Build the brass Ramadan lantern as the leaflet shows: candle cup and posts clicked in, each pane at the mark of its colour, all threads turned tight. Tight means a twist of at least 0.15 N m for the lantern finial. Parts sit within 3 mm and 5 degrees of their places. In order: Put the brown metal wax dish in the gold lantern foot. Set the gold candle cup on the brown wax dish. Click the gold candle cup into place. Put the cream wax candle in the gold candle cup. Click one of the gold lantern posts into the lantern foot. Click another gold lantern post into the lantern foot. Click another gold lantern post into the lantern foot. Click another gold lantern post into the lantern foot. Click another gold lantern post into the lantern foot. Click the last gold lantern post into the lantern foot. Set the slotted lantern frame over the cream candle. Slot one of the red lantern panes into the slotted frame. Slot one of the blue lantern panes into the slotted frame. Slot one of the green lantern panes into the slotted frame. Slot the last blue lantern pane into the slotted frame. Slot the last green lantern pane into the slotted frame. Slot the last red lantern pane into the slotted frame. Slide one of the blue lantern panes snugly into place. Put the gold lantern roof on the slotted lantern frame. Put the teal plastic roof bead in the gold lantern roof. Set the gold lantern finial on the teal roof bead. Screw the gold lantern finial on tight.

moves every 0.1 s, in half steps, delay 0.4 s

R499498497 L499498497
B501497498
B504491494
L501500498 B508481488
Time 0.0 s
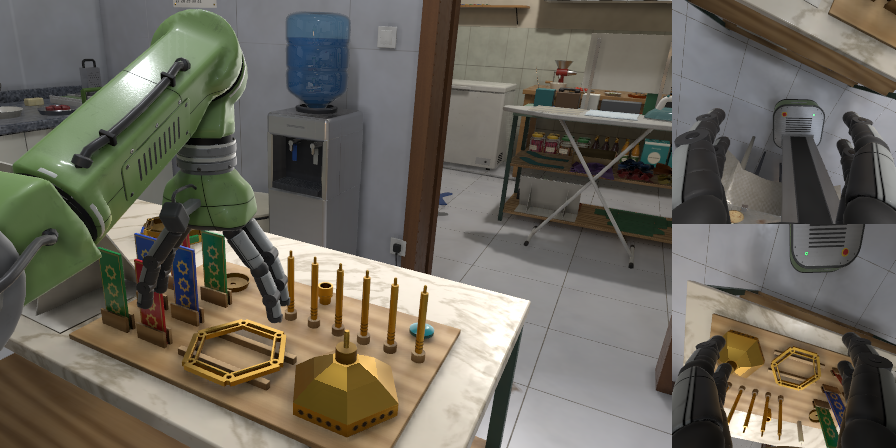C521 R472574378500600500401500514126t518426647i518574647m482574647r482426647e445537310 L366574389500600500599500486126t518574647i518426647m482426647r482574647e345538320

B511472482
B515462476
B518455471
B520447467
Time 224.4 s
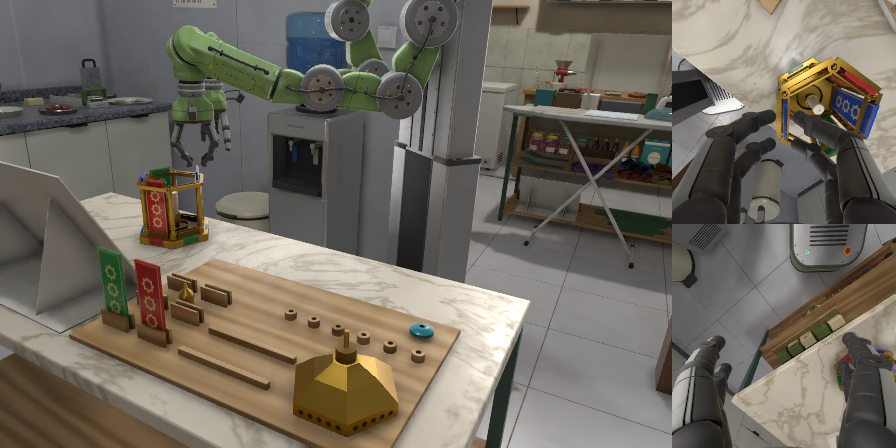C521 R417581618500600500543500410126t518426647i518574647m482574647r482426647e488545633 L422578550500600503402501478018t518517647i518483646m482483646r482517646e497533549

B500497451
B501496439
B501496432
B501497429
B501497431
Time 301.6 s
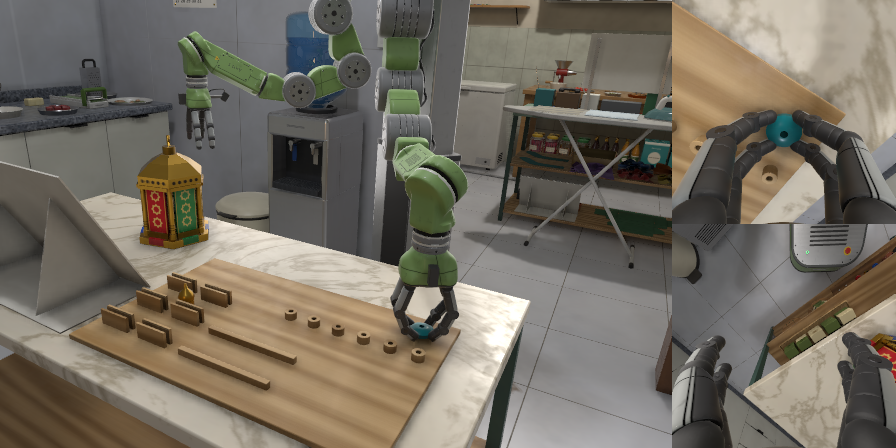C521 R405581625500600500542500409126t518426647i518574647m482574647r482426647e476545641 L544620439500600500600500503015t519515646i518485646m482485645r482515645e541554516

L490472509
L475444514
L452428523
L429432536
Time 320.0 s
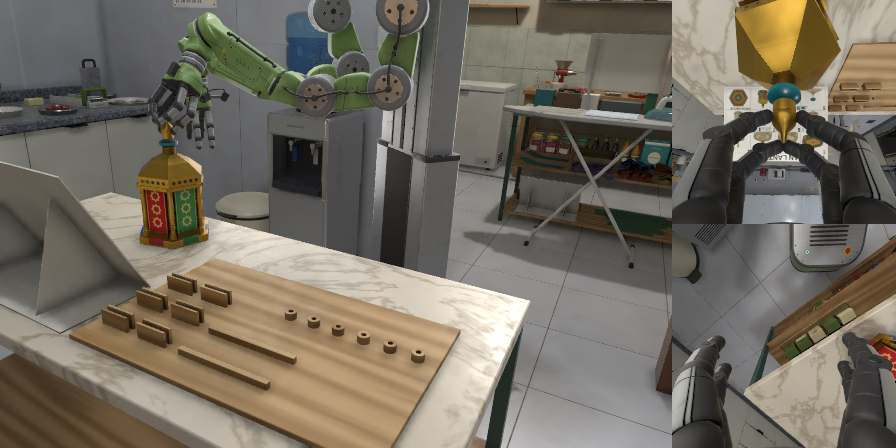C521 R405581626500600500542500409126t518426647i518574647m482574647r482426647e476545641 L405556545467578447585500447023t519519646i518480646m482494642r482506641e495540565

Lt500502500i500498500m500498500r500502500
Lt500503500i500498500m500497500r500503500
Lt500506500i500495500m500491502r500509502
Lt500506500i500494500m500485503r500515503
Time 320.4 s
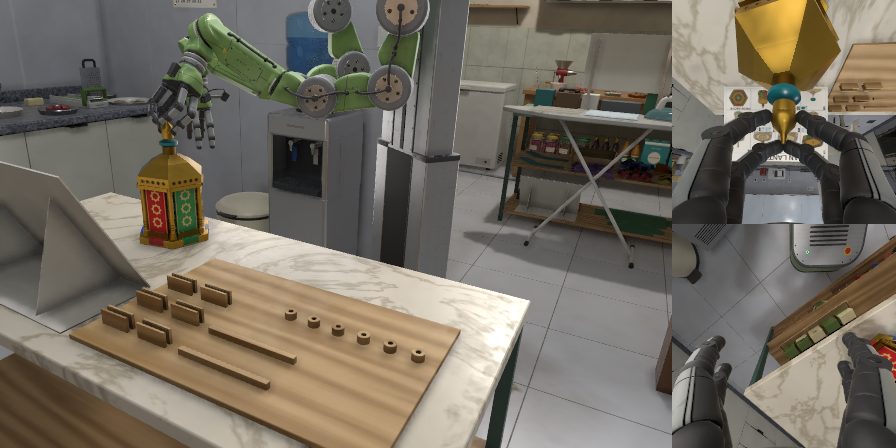C521 R405581626500600500542500409126t518426647i518574647m482574647r482426647e476545641 L405557545467578447585500447026t519521646i518479647m482492642r482507642e495540565

Lm500486504r500515504
Lm500489503r500511503
Lr500507502
hold
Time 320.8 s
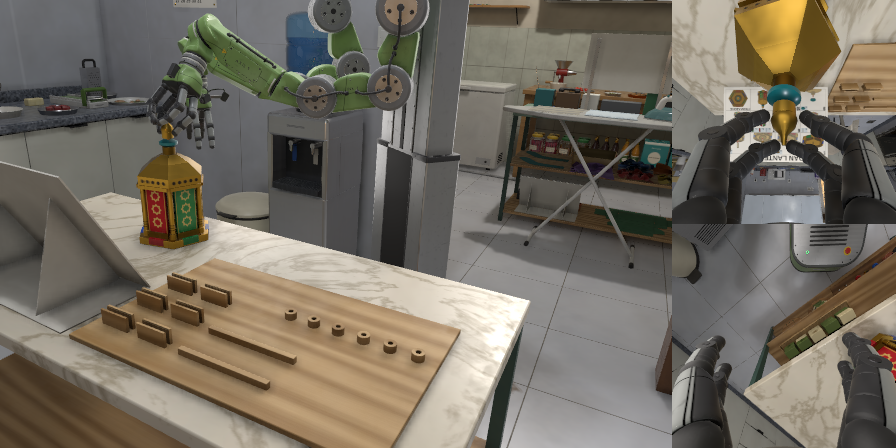C521 R405581626500600500542500409126t518426647i518574647m482574647r482426647e476545641 L405557545468578447585500447036t519527646i518474647m482484643r482515643e495540565

Lm500498500
hold
L503498497506500496500
L499500491532500480500
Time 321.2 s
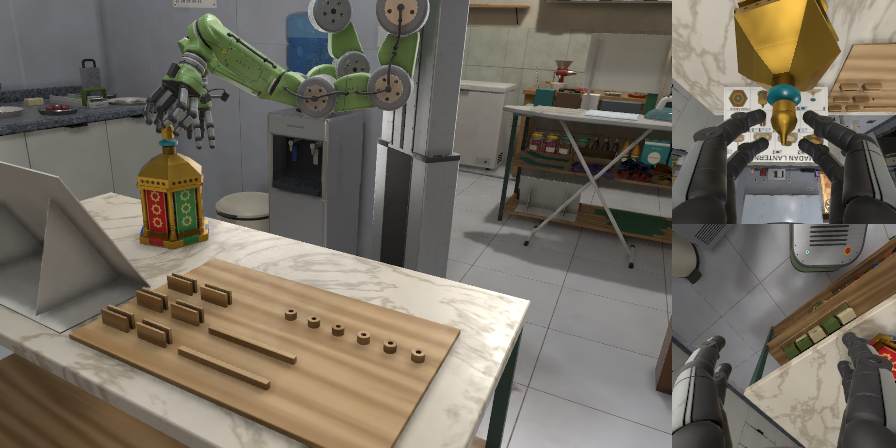C521 R405581626500600500542500409126t518426647i518574647m482574647r482426647e476545641 L405557545468578447585500447040t519528646i518472647m482473646r482527646e495540565

L495504487561500462500
L492504484577500454500
L493504484576496457500
L503498488553464476500
L513492495523430492500
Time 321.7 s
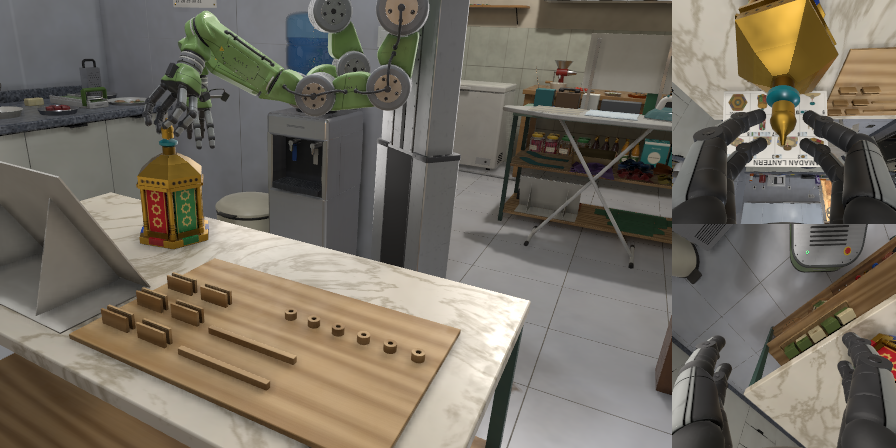C521 R405581626500600500542500409126t518426647i518574647m482574647r482426647e476545641 L405558545475588459585499447041t519528646i518472647m482472646r482527646e488533560

L520492499504414500500
L519492501499412502500t500498500i500503500m500502500r500497500
L519498501499410502500i500505499m500504500r500495499
L514500502500416500500t500488497i500518495m500517496r500483495
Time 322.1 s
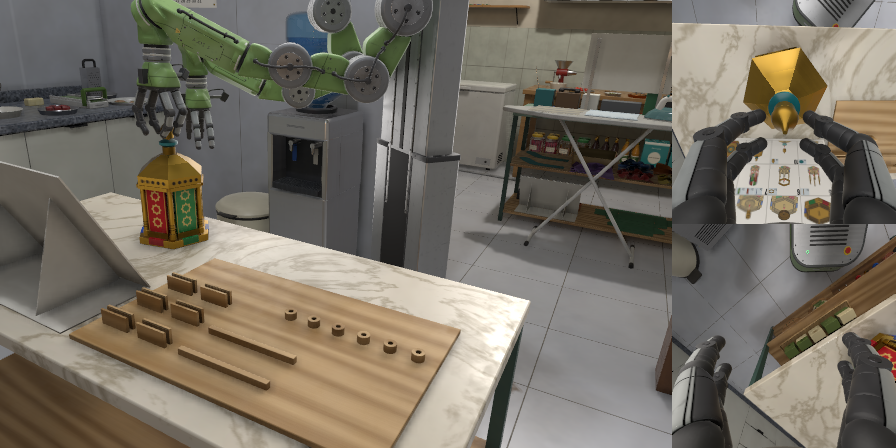C521 R404582625500600500542500409126t518426647i518574647m482574647r482426647e476545641 L404559543500600499593499463041t519528646i518472647m482472646r482527646e478521550

L509500499500446500500t500497500i500504500m500503500r500497500
Lt500497501i500497501m500502501r500498501
L504500500500496500500t500494499i500509498m500507499r500493499
L504500500t500480492i500529487m500527488r500474488
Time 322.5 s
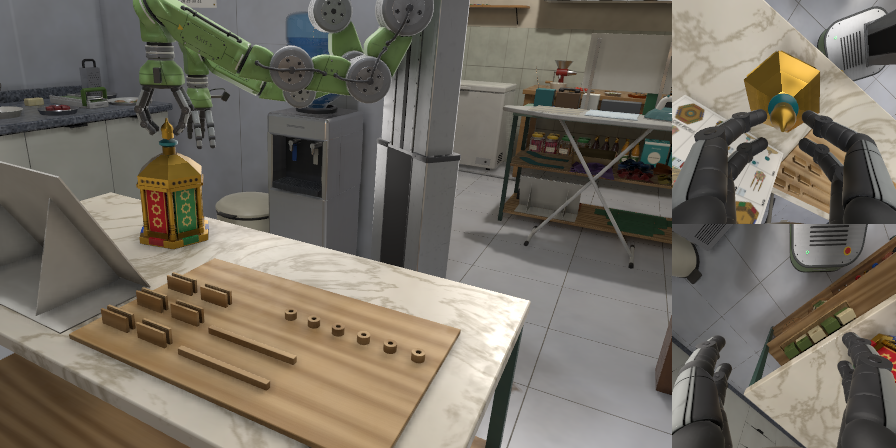C521 R405581626500600500542500409126t518426647i518574647m482574647r482426647e476545641 L408558543500600499597501526035t519526646i518475646m482475646r482524646e480524550

Lt500471485i500542476m500539476r500462477
Lt500476488i500535481m500524485r500476486
Lt500477490i500533484m500518491r500483491
Lt500480492i500529487m500514494r500486494
